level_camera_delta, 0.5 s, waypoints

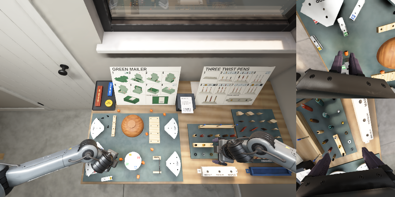R 359 783 4, 0 100 0, -17 0 -98, 94. L -197 850 -38, 0 100 0, 44 0 90, 22. Base. Head 0 69. Camera 1812, 0 93 36, 100 0 0

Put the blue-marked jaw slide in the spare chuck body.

R500500500 L670532470499511500500
